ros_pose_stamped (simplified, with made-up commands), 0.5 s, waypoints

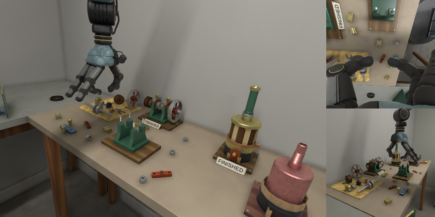R 610 -1 1036, 1 0 -100, -98 18 -1, 33, tips 0 -30 158, 30 124 157, 0 27 160, -30 123 159. Base. Camera 68 -464 1253, 87 35 -36, 40 -91 9
pose: {position: {x: 0.6101, y: -0.0008, z: 1.0357}, orientation: {x: -0.639, y: 0.769, z: -0.002, w: 0.003}}
gripper: {position: 0.0333}
thumb: {thumb_x: 0.0000, thumb_y: -0.0297, thumb_z: 0.1579}
index: {index_x: 0.0303, index_y: 0.1244, index_z: 0.1571}
middle: {middle_x: 0.0000, middle_y: 0.0270, middle_z: 0.1600}
ring: {ring_x: -0.0303, ring_y: 0.1228, ring_z: 0.1588}
base: {forward: 0.0000, left: 0.0000, turn_left: 0.000}

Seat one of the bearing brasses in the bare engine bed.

pose: {position: {x: 0.6103, y: -0.0002, z: 0.9164}, orientation: {x: -0.639, y: 0.769, z: -0.002, w: 0.003}}
gripper: {position: 0.0337}
thumb: {thumb_x: 0.0000, thumb_y: -0.0294, thumb_z: 0.1578}
index: {index_x: 0.0303, index_y: 0.1247, index_z: 0.1568}
middle: {middle_x: 0.0000, middle_y: 0.0268, middle_z: 0.1602}
ring: {ring_x: -0.0303, ring_y: 0.1252, ring_z: 0.1565}
base: {forward: 0.0001, left: 0.0000, turn_left: 0.000}
